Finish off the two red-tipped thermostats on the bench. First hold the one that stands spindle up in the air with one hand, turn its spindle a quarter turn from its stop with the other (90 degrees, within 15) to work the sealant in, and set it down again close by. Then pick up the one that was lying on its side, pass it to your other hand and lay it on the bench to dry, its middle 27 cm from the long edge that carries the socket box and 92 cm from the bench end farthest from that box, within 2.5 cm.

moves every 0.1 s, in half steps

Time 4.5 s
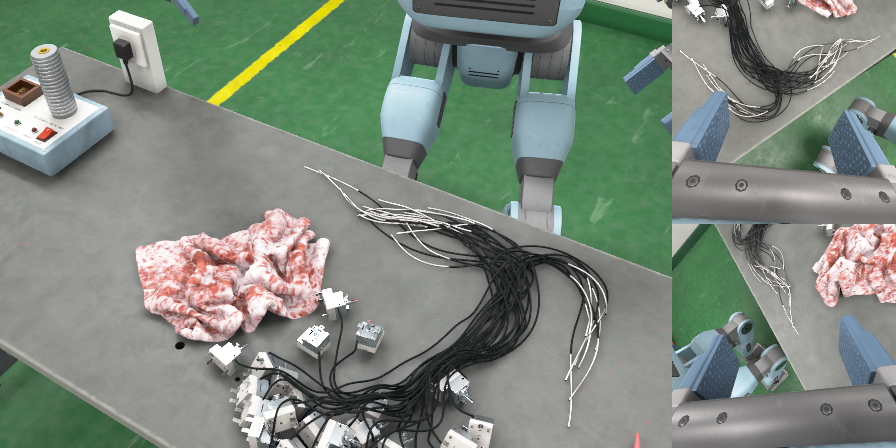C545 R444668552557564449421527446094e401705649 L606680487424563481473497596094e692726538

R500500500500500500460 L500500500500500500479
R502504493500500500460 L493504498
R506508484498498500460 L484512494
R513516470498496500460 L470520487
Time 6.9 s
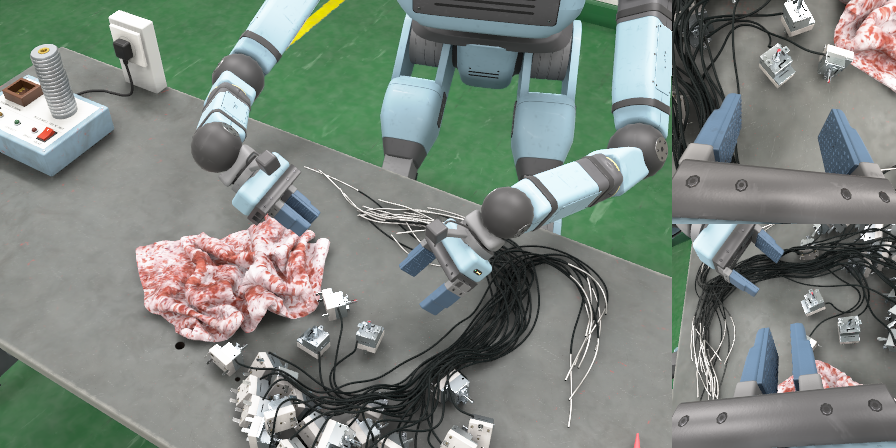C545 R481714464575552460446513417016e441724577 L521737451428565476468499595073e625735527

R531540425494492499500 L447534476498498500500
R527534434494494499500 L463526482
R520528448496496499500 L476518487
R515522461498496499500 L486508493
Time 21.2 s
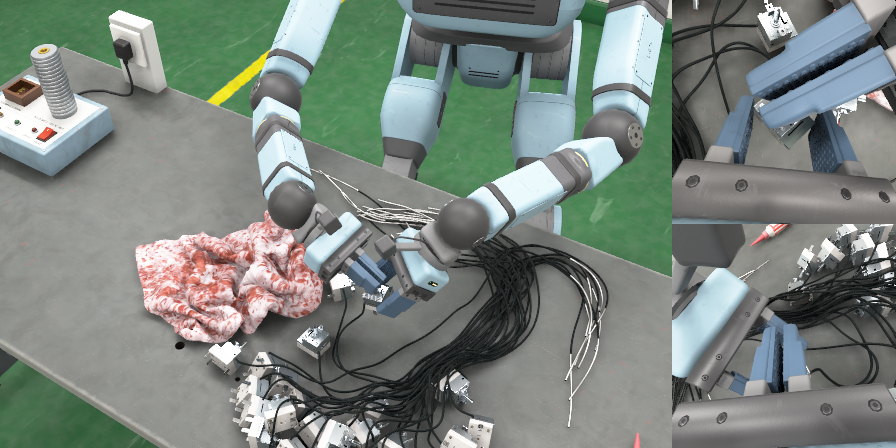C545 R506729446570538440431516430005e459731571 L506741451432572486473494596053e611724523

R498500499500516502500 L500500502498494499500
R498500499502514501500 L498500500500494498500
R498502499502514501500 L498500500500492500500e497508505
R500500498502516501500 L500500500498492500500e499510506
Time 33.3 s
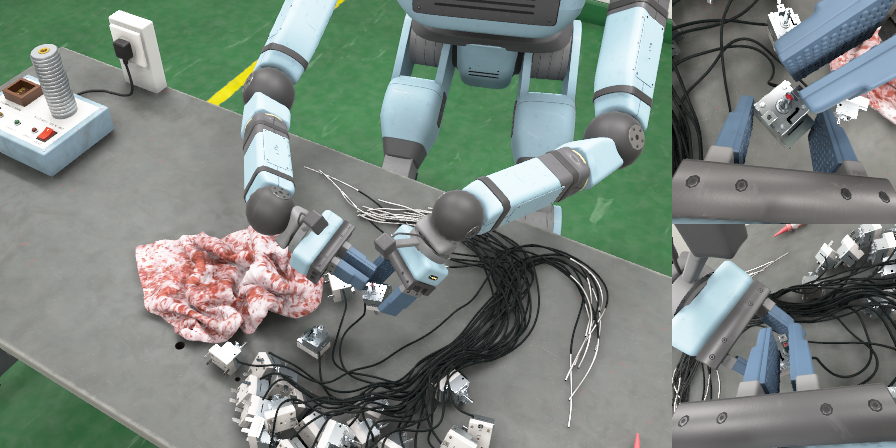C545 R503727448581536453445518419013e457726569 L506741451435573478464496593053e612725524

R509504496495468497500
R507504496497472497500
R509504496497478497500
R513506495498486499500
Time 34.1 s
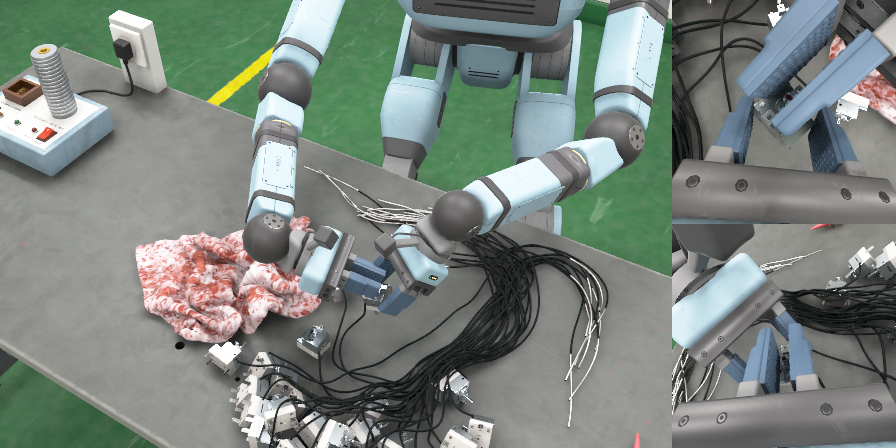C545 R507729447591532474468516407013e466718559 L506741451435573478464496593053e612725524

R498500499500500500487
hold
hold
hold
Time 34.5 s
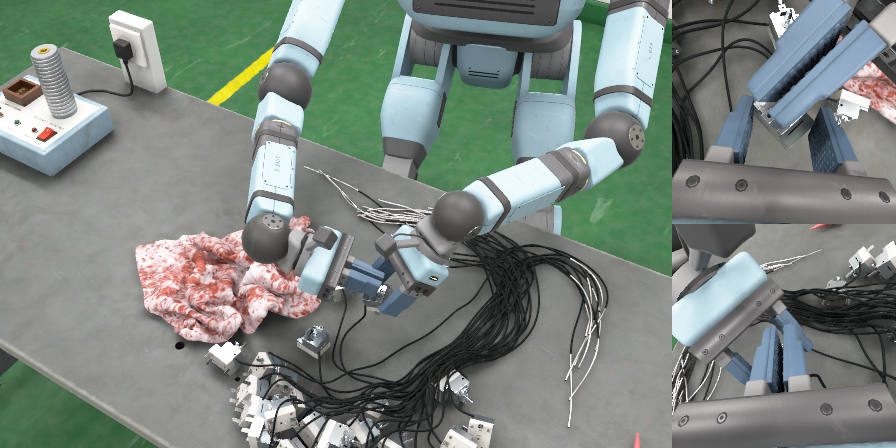C545 R506729447591532475468516407005e466717559 L506741451435573478464495593053e612725524

hold
R502500500
hold
R501500498500506502500
R500500498500510502500
R500500498500516502500
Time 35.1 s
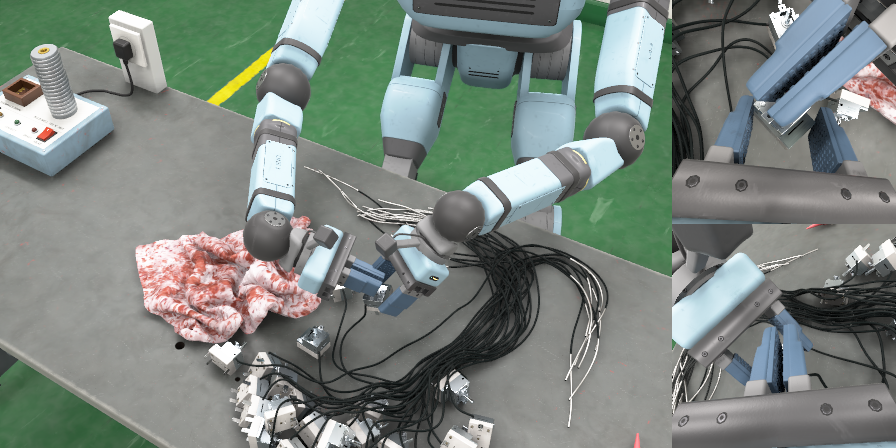C545 R506729447590533472465517408005e465719560 L506741451435573478464496593053e612725524

R499500496502520501500
R499500496502522501500
R499500496502522501500
R499500496501522504500e489524521
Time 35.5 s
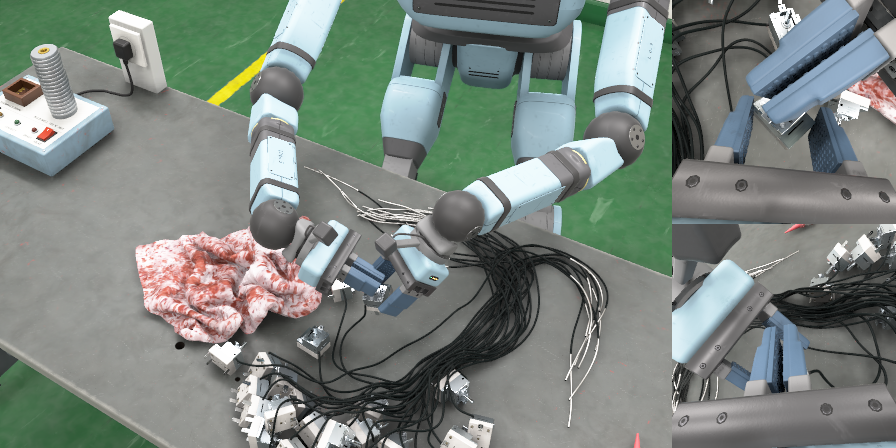C545 R506729446584536459450519415005e461724565 L506741451435573478464496593053e612725524

R499500496501522504500
R499500496502522501500
R497500497502522501500
R499500496501524504500
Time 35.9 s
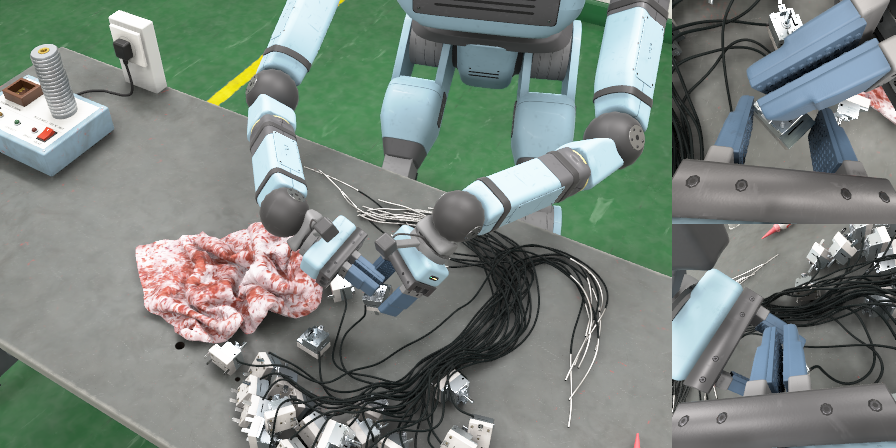C545 R506729446575539447437520425005e458727568 L506741451435573478464496593053e612725524

R499500496501524504500
R497500497500522502500
R497502497502522501500
R497502497503522503500
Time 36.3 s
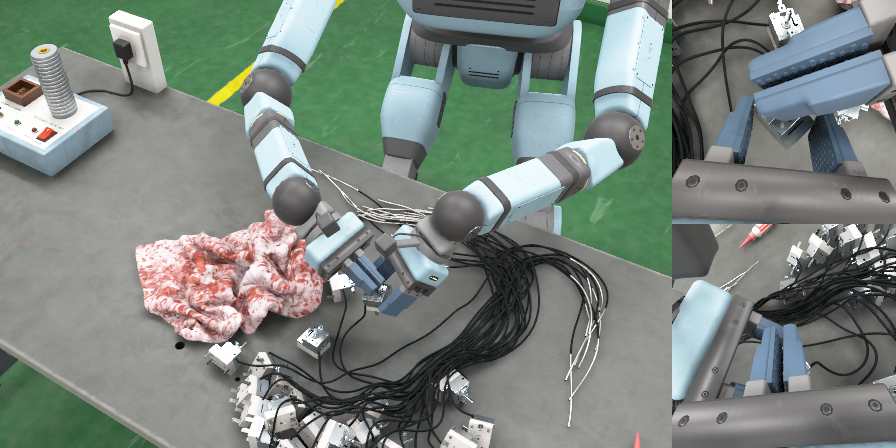C545 R506730445566541437426520436005e455729571 L506741451435573478464496593053e612725524

R497500497501520504500
R497500497501518504500
R497500497500514502510
R500500498500506500508
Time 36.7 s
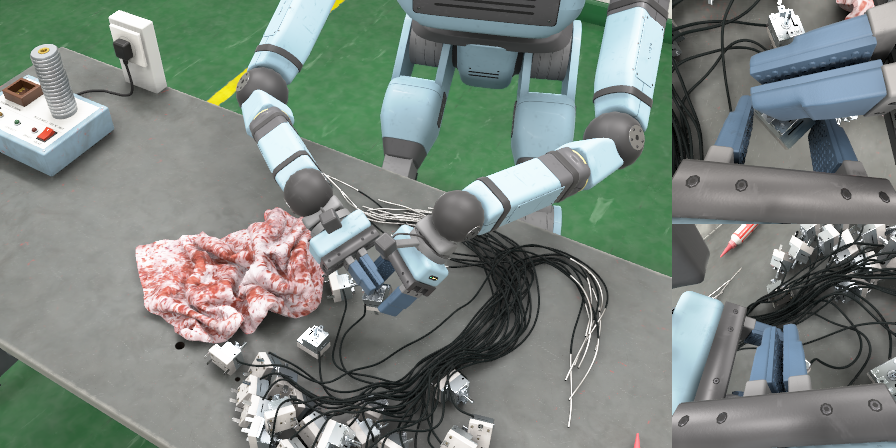C545 R505730445554544428417519448005e453729573 L506741451435573478464496593053e612725524

hold
hold
hold
R495498505
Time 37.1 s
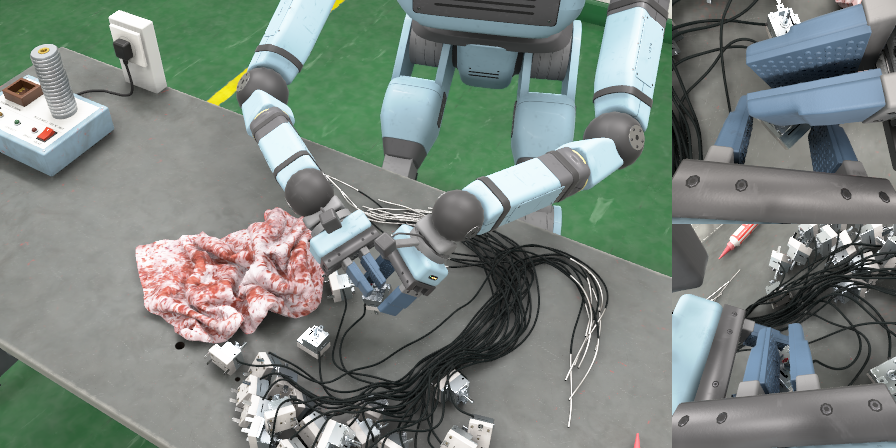C545 R505730445554543428416519449013e453729573 L506741451435573478464496593053e612725524

R490494511
R484488520
R481486525
R483486523
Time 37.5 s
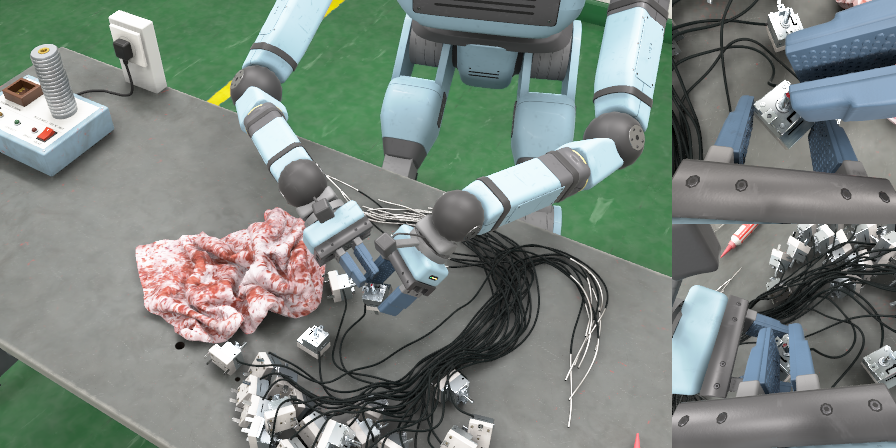C545 R502727449554543428416519449013e449730576 L506741451435573478464496593053e612725524

R488490517
R494494510
R497498503500500502500
hold
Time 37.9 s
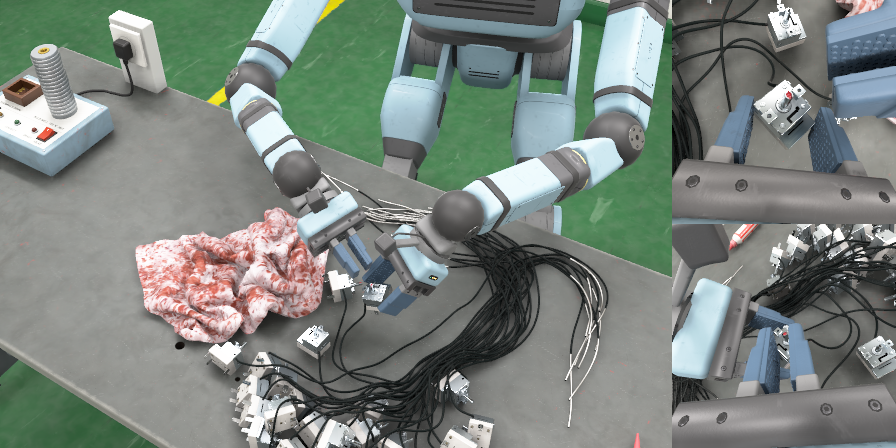C545 R500726451554544428416519449013e447730578 L506741451435573478464496593053e612725524

hold
R506504492499498496500
R513508485499496494500
R515512478501496494500
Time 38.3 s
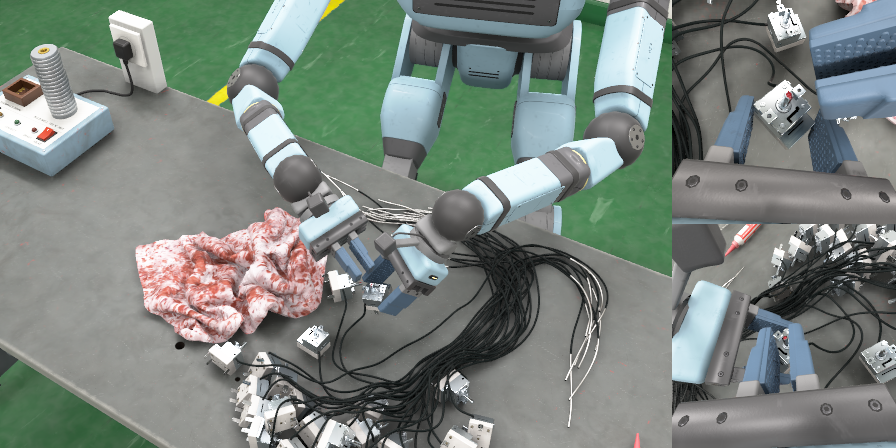C545 R502727450556542429417520447013e449730576 L506741451435573478464496593053e612725524

R517514475500494492500
R516512480501494494500
R509510486501496496500
R504504493
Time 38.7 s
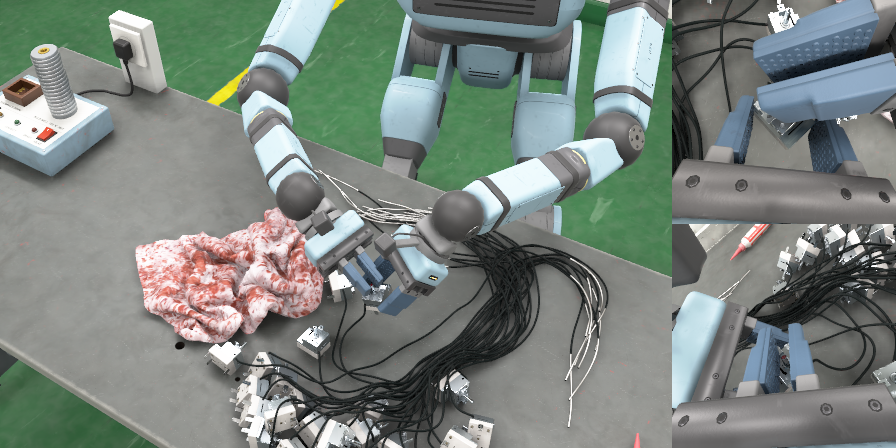C545 R504729445561540431421525444013e454730573 L506741451435573478464496593053e612725524

hold
hold
R500500500500500500487
hold
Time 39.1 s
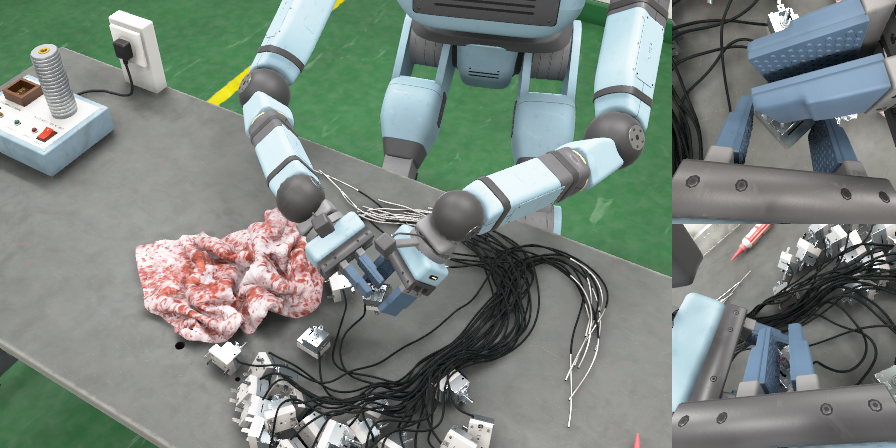C545 R505729445561540431421525444012e454730572 L506741451435573478464496593053e612725524

hold
hold
hold
R500502500498494499500
R500500500496488499500
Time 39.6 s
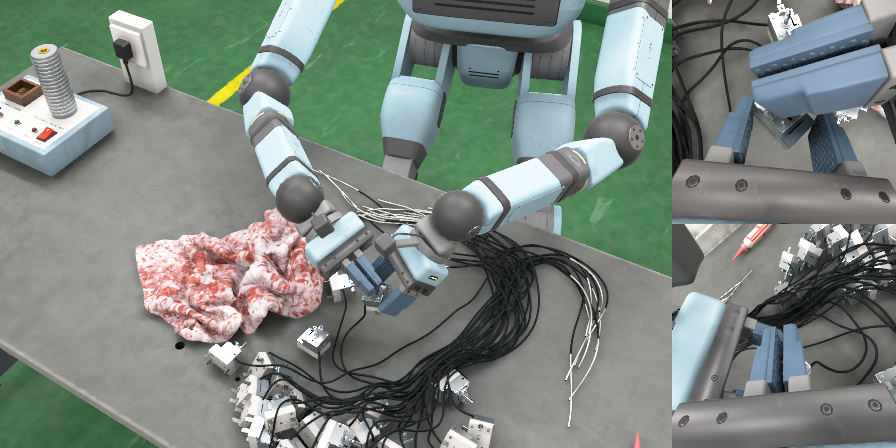C545 R505729445562539432422525443005e454730572 L506741451435573478464495593053e612725524

R500500502496482499500
R502498501495478497500
R502500501493476498500
R502500501493476498500
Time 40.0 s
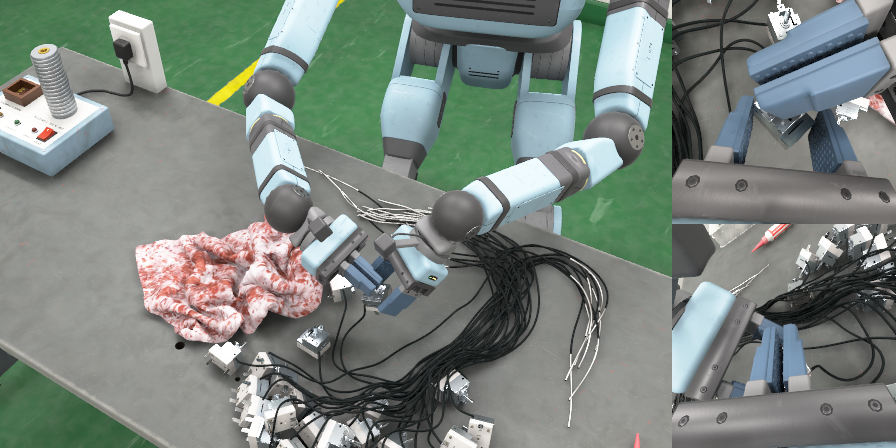C545 R505729445573535442433524430005e457729570 L506741451435573478464495593053e612725524

R500500502495476497500
R500500502495478497500
R500500500496482499500
R500500500496484499510
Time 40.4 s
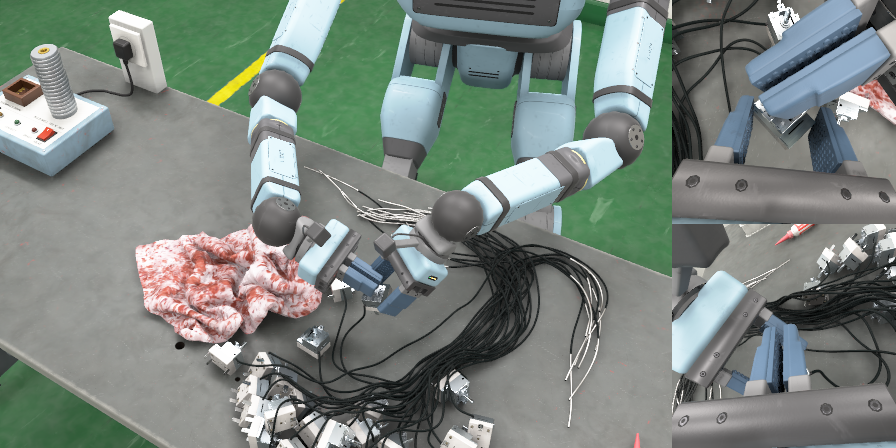C545 R506729446583531454446523419005e460726566 L506741451435573478464495593053e612725524

R500500500498492500508
R500500500498498500500
hold
hold
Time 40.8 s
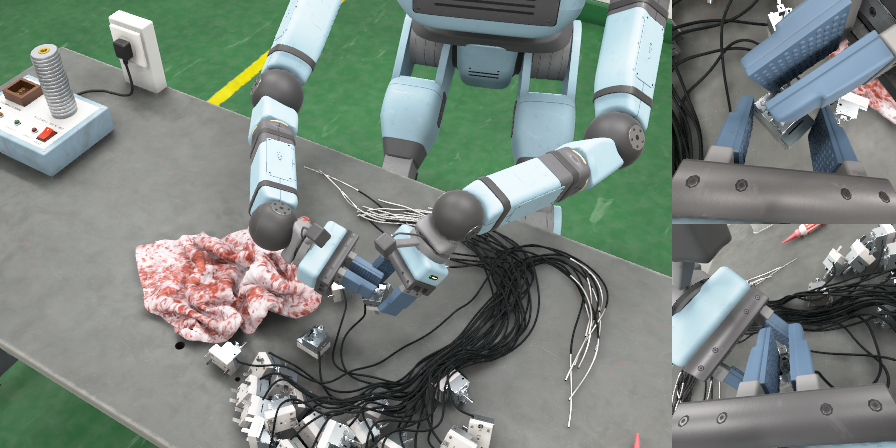C545 R506729446585530457449522417013e461725565 L506741451435573478464496593053e612725524

R494498501
R487496507
R476492512
R469488516
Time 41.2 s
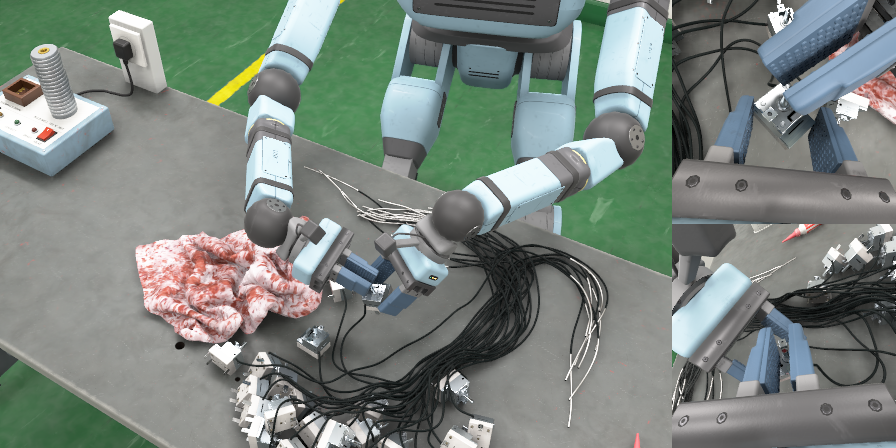C545 R504729447585531457449522417013e459726567 L506741451435573478464496593053e612725524

R470488513
R480492511
R491496506
hold
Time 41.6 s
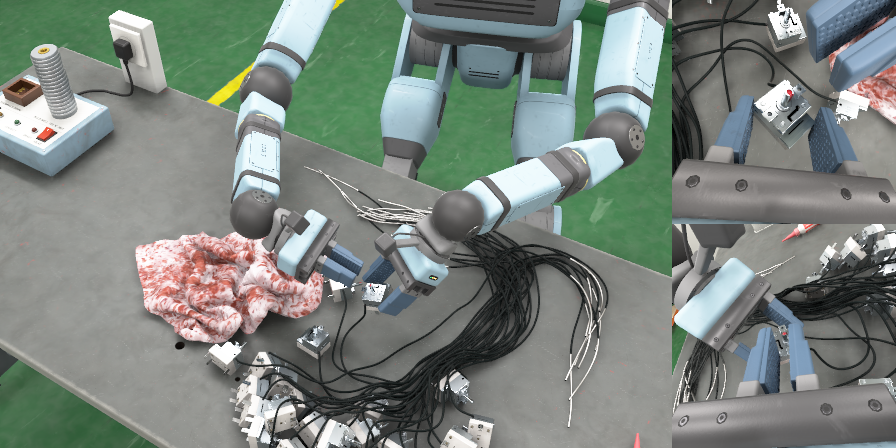C545 R498727450585530456449522417013e455726569 L506741451435573478464496593053e612725524

R500500500
hold
hold
R509502494502502500500
R518506489501506498500
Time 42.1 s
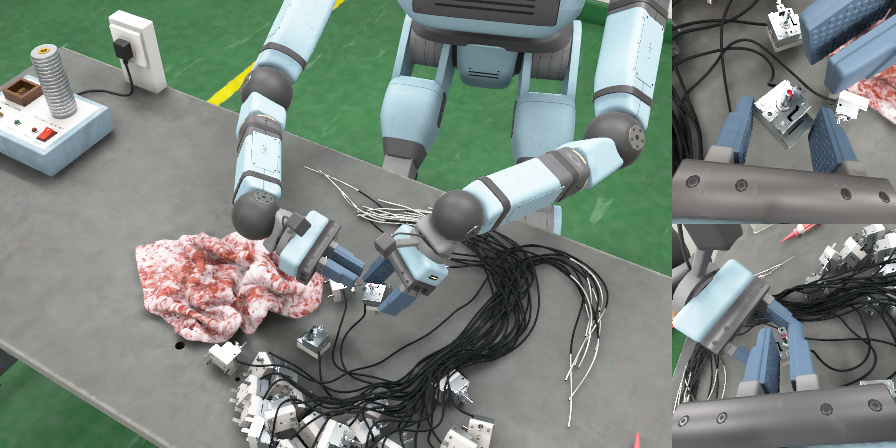C545 R499727449584530456448523417013e456726569 L506741451435573478464496593053e612725524

R525510486501508498500
R527510485503508495500
R524508488503508495500
R517508492501506498500
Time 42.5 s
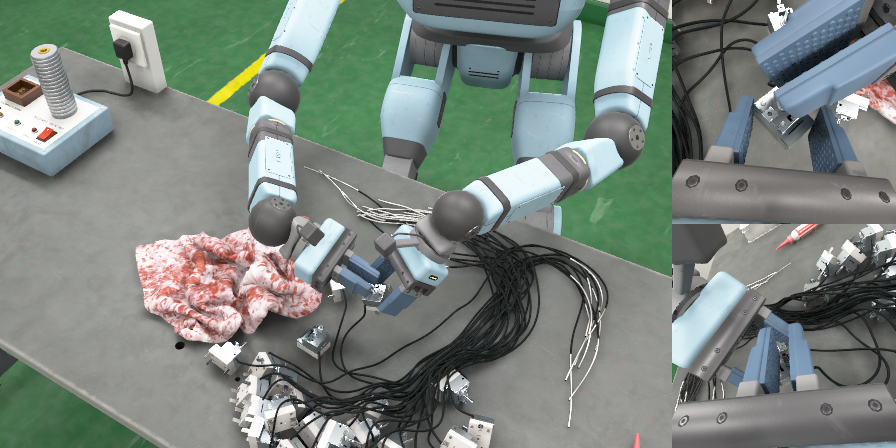C545 R505729446582529451444526421013e459727568 L506741451435573478464496593053e612725524

hold
hold
R500500500500500500487
hold
hold
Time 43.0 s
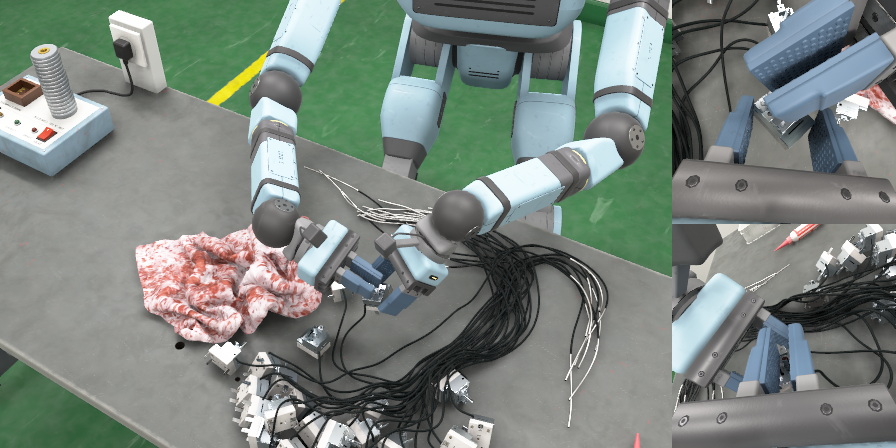C545 R505729446582529451444526421008e460728568 L506741451435573478464496593053e612725524

hold
hold
R500500500498496500500
R500500500498490499500
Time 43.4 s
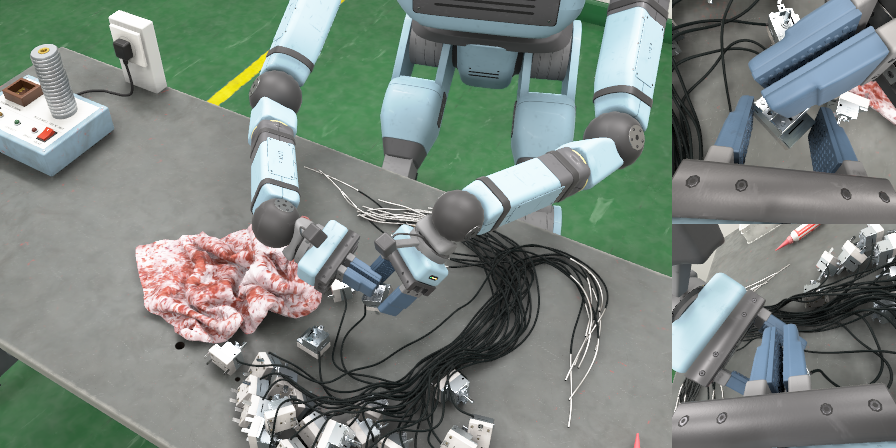C545 R505729446583528452445526421005e460728567 L506741451435573478464495593053e612725524

R500498500498488499500
R502498500496488499500
R502498501496488499500
R502498501495488497500
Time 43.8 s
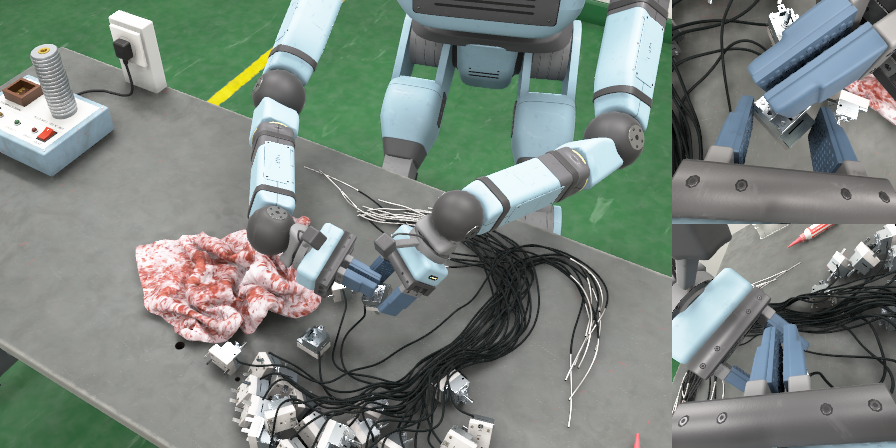C545 R505729446587526459453524415005e462725565 L506741451435573478463495593053e612725524

R502500501495488497500
R500500500498488499500
R500498500498488499500
R500498502496488499500
